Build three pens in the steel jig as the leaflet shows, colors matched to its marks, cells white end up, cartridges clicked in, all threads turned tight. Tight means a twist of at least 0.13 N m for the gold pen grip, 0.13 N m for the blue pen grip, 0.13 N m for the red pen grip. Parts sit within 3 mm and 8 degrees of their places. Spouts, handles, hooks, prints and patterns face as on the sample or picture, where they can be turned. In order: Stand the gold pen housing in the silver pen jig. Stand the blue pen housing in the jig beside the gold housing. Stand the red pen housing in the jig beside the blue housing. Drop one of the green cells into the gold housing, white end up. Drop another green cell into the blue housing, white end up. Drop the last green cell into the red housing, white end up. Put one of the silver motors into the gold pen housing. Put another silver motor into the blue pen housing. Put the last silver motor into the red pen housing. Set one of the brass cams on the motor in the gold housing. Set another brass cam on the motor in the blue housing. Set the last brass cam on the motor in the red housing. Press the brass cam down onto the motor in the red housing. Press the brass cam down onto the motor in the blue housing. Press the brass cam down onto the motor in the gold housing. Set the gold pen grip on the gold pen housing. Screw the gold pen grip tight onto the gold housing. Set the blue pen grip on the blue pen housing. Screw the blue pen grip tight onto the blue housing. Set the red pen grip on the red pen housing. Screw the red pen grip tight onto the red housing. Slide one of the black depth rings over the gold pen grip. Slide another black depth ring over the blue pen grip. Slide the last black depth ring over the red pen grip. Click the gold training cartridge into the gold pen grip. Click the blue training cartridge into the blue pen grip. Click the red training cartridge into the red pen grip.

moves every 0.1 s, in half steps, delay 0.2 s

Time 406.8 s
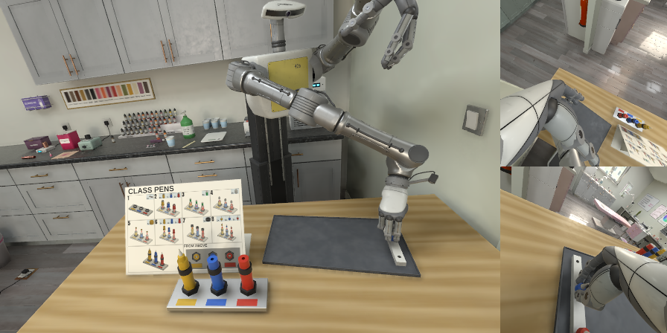C523 R594638406500600500439500421010t516536633i525562635m507563635r489544567e540543456 L563502401433573512447441562104t509510633i525388635m506387635r489387631e591488494

R472450496t500514496r500501497
R440452488t500516495r500501497
R414458483t501519493i498489496m500491496r500501497
R399464479t501521492i498488495
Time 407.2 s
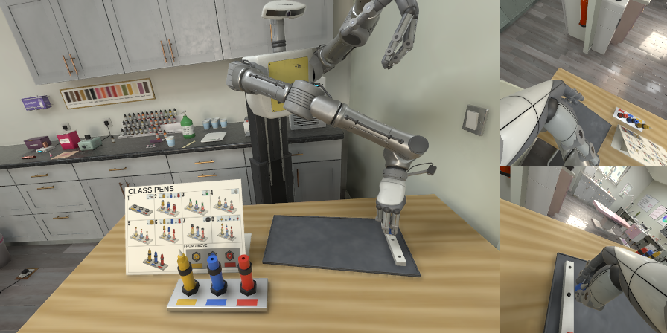C523 R588630404500600500439500421010t516536634i525562635m507562635r489545563e532533448 L563502402432573512447441562104t509510633i525388635m506387635r489387631e591488494

R395468477t501522492m499490495r500501499
R395472477501502502500t501522492m499489495r500501499
R395474477t501521492
R395472477t501521492
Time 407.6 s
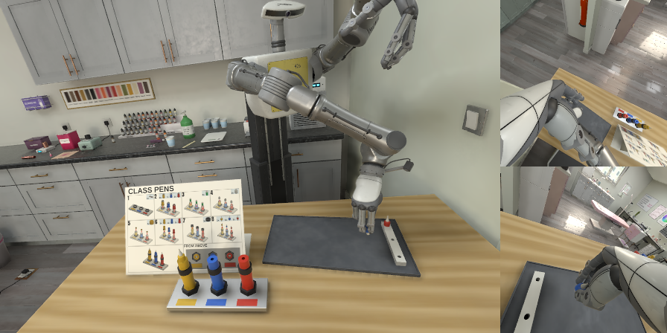C523 R566623399501600500439500421009t516536633i526561635m506562635r489546561e513523439 L562502401433573512447441562104t509510633i525388635m506387635r489387631e591488494

R396472479t501521492
R396472479t500521492
R395472477t500521492
R396472479t500521492
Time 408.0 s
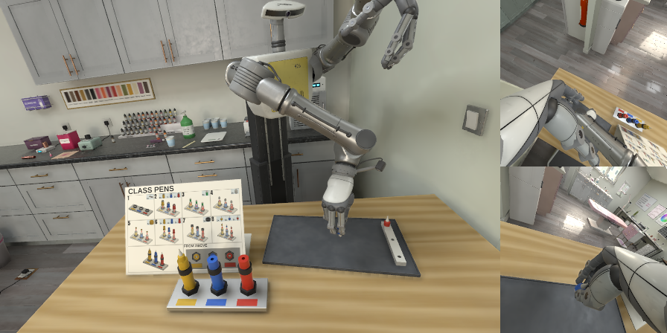C523 R544618394500600500439500421009t516536633i526561635m507562635r489546560e493515435 L563502401433573512447441562104t509510633i525388635m506387635r489387631e592488494

R399472479t500521492
R397472477t500521492
R397472477t500521492
R399472479500502500500t500521492
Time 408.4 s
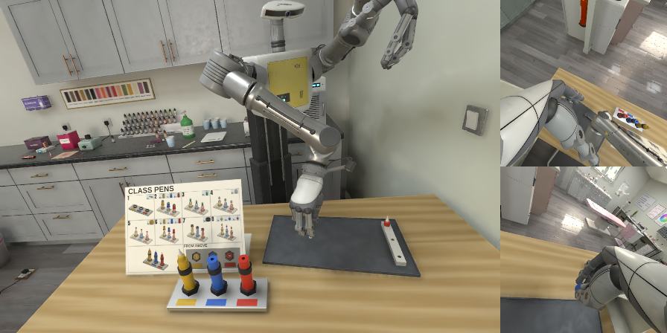C523 R522612389500600500439500421009t516536633i526561635m507562635r489546560e474508435 L563502401433573512447441562104t509510633i525388635m506387635r489387631e592488494

R396470479t500521492e431476518
R396470479t499518494i498489496m499491496e433478521
R396472479t499515495i498491497m499492497
R396472479t499514495i498492497m500493497
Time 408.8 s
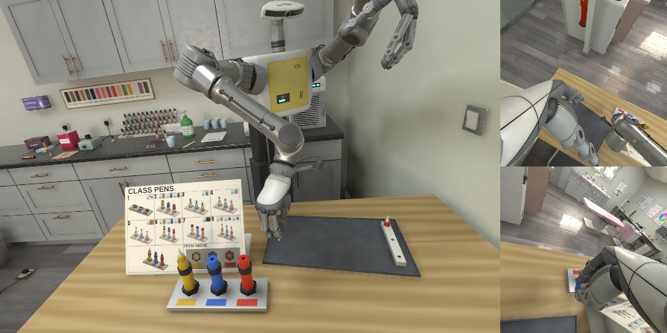C523 R500607383501600500438500421009t516536633i526561635m507562635r489546560e457502440 L563502401433573512447441562104t509510633i525388635m506387635r489387631e591488494

R397472477t499516494i498490496m500492496
R397476477t498514496i498491497m500493497
R397484477498502501500t499517494i498490496m500492496
R405502481t498514495i498492497m500493497
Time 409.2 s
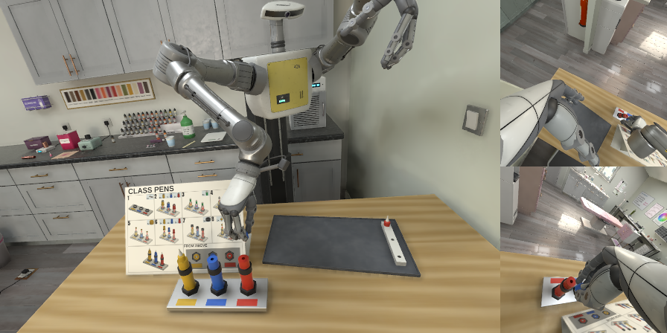C523 R478602378501600500438501422010t516536633i526561635m507562635r489546560e442499447 L563502401433573512447441562104t509510633i525388635m506387635r489387631e591488494

R424520485t498515495
R453530491t498515495
R480528497t499516495
R497516502t498515495m499494497
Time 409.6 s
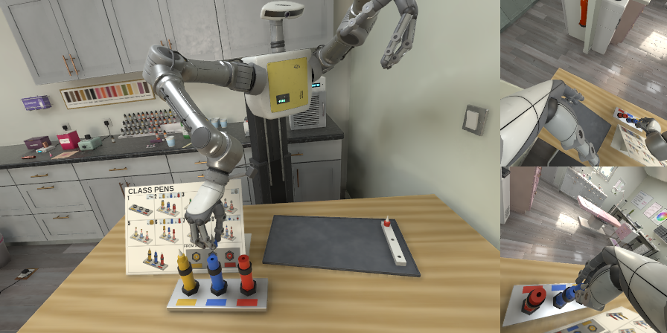C523 R462606374500600500437500422010t516535633i526561635m507562635r489546560e435501450 L562502401433573512447441562104t509510633i525388635m506387635r489387631e591488494

Rt498515495
Rt498515495
Rt498515495
R500498503t498515495
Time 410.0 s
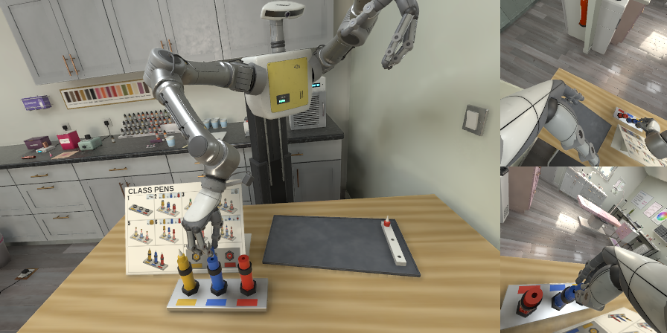C523 R461608374500600500437500422010t516536633i526561635m506562635r489546560e435503449 L563502401433573512447441562104t509510633i525388635m506387635r489387631e591488494

R500504500503500500500t498515495
R502508499504502499500t498515495
R503506500503516500500t498515495e525512483
R500504503500530500500t498515495
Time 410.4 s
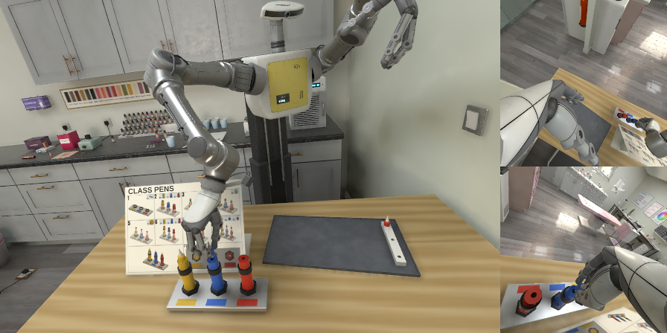C523 R461609374500600501437501422010t516536633i526561635m506562635r489546560e436503449 L563502401433573512447441562104t509510633i525388635m506387635r489387631e591488494

R501500504500536500500t498516495m500493497
R501502504500536500500t498516495i498491497
R501504504500522500500t498515495i498492497m500494497
R501510504500508500500t498517494i498491496m500493497
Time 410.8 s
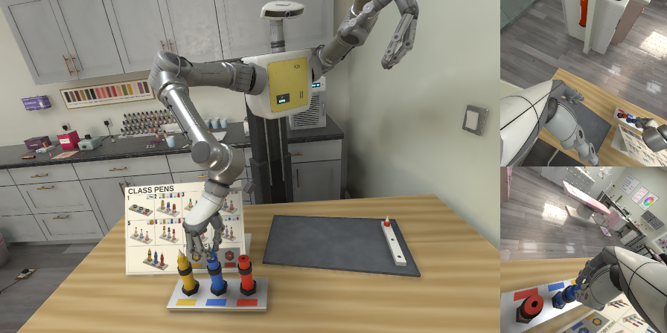C523 R461610374501600502421502439010t516536633i526561635m507562635r489546560e441505446 L563502401433573512447441562104t509510633i525388635m506387635r489387631e591488494

R501516504t498520493i497489496m500491496
R502522506t499522492i497489495
R504528505t498522492m499490496
R504530505t498521492
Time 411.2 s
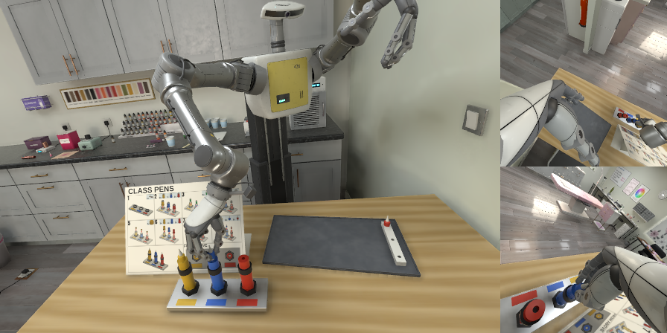C523 R461612374501600501418502443009t516536633i526561635m507562635r489546560e442507445 L563502402433573512447441562104t509510633i525388635m506387635r489387631e591488494

R504532505t502522492i498489496m499489495
R504536505t502521492
Rt502521492
R502526506t502521492
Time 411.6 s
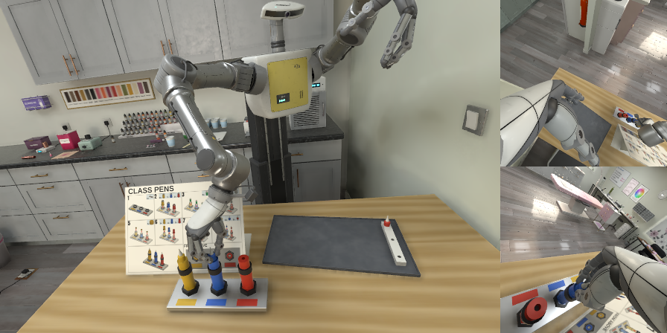C523 R461614374501600501418501443009t516537633i526561634m506562634r489546560e443509444 L563502402432573512447441562104t509510633i525388635m506387635r489387631e591488494

R501518504t502521493
R500506503t502521493
R500498503t502521493
R500494503t502521493
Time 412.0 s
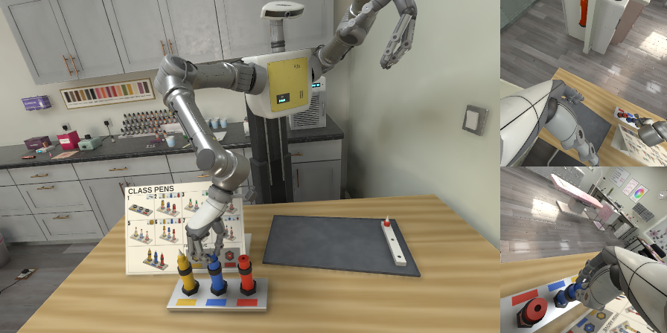C523 R461614374501600501418501443009t516537633i526561635m506562635r489546560e443508444 L563503402433573512447441562104t509510633i525388635m506387635r489387631e590488494

Rt502521492
R502500506t502521492
Rt502521492
R501500504t502521492
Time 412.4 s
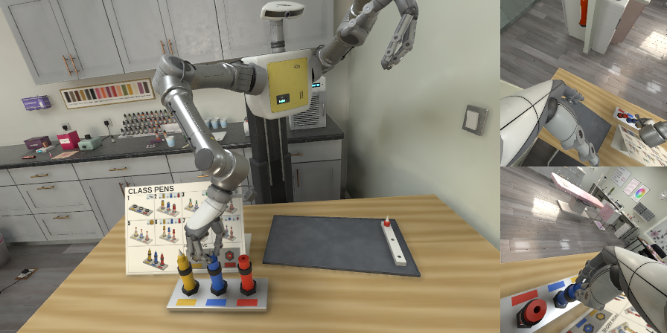C523 R461613374501600502418502442009t516537633i526561635m507563635r489546560e442508445 L563502401433573512447441562104t509510633i525388635m506387635r489387631e591488494

Rt502521492
Rt502521492
Rt501516494i498491497m500491496
Rt500506499i499497499m500497499
Rt500499500i500501500m500501500
